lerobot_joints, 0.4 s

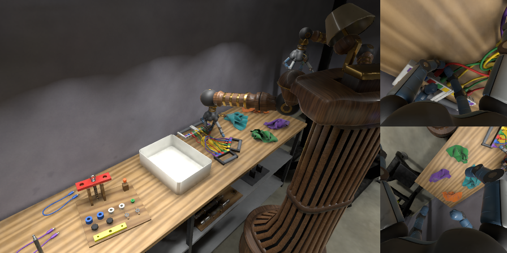R joints 47 108 -71 114 114 -100 44, 567 -154 526, 0 0 -100, 88 47 0, 163, tips 0 -148 155, 80 0 179, 0 35 132, -80 0 179. L joints 50 80 -114 80 81 -67 62, 718 395 17, -3 6 -100, -89 -46 0, 165, tips 0 150 153, 10 2 178, 0 -34 132, -12 2 178. Torso joints 399. Base. Camera -901 1089 1170, 80 -26 -54, -28 -96 5
{"right_j1.pos": 47.4, "right_j2.pos": 107.6, "right_j3.pos": -70.6, "right_j4.pos": 113.7, "right_j5.pos": 113.7, "right_j6.pos": -99.5, "right_j7.pos": 43.6, "right_grip.pos": 83, "right_thumb_x.pos": 0.0, "right_thumb_y.pos": -148.0, "right_thumb_z.pos": 154.8, "right_index_x.pos": 80.2, "right_index_y.pos": -0.2, "right_index_z.pos": 179.2, "right_middle_x.pos": 0.2, "right_middle_y.pos": 34.5, "right_middle_z.pos": 131.9, "right_ring_x.pos": -80.1, "right_ring_y.pos": -0.1, "right_ring_z.pos": 178.8, "left_j1.pos": 50.0, "left_j2.pos": 80.2, "left_j3.pos": -114.3, "left_j4.pos": 80.5, "left_j5.pos": 81.5, "left_j6.pos": -67.5, "left_j7.pos": 62.2, "left_grip.pos": 84, "left_thumb_x.pos": 0.0, "left_thumb_y.pos": 150.4, "left_thumb_z.pos": 152.8, "left_index_x.pos": 9.7, "left_index_y.pos": 1.9, "left_index_z.pos": 177.6, "left_middle_x.pos": 0.1, "left_middle_y.pos": -34.2, "left_middle_z.pos": 132.2, "left_ring_x.pos": -11.5, "left_ring_y.pos": 2.2, "left_ring_z.pos": 178.1, "t1.pos": 398.7, "forward.pos": 0.0, "left.pos": 0.0, "turn_left.pos": 0.0}

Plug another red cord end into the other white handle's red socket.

{"right_j1.pos": 47.3, "right_j2.pos": 107.5, "right_j3.pos": -70.7, "right_j4.pos": 113.6, "right_j5.pos": 113.7, "right_j6.pos": -99.5, "right_j7.pos": 43.6, "right_grip.pos": 83, "right_thumb_x.pos": 0.0, "right_thumb_y.pos": -148.0, "right_thumb_z.pos": 154.8, "right_index_x.pos": 80.1, "right_index_y.pos": -0.4, "right_index_z.pos": 179.1, "right_middle_x.pos": 0.2, "right_middle_y.pos": 34.7, "right_middle_z.pos": 132.1, "right_ring_x.pos": -79.6, "right_ring_y.pos": -0.4, "right_ring_z.pos": 178.4, "left_j1.pos": 49.4, "left_j2.pos": 79.9, "left_j3.pos": -113.7, "left_j4.pos": 77.7, "left_j5.pos": 81.9, "left_j6.pos": -67.6, "left_j7.pos": 60.1, "left_grip.pos": 84, "left_thumb_x.pos": 0.0, "left_thumb_y.pos": 149.9, "left_thumb_z.pos": 152.4, "left_index_x.pos": -5.8, "left_index_y.pos": -3.3, "left_index_z.pos": 167.7, "left_middle_x.pos": 0.1, "left_middle_y.pos": -33.7, "left_middle_z.pos": 132.7, "left_ring_x.pos": 3.0, "left_ring_y.pos": -1.4, "left_ring_z.pos": 169.7, "t1.pos": 398.7, "forward.pos": 0.1, "left.pos": 0.0, "turn_left.pos": 0.0}
